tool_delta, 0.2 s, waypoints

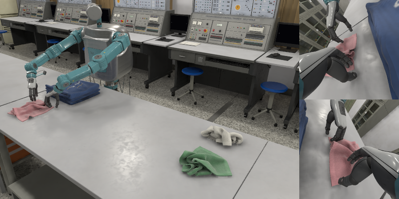R -823 751 1658, 1 100 -2, 16 -2 -99, 63, tips 15 7 125, 21 86 126, 4 86 125. L -671 782 1579, -3 100 0, 99 3 -10, 27, tips 15 -26 124, 21 -68 125, 5 -68 125. Base. Camera 1598, 0 42 91, 100 0 0

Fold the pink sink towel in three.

R503504515502499500499t500500500i500500501m500500500 L501501503499500499501t500500500i500500500m500499501 B500500500
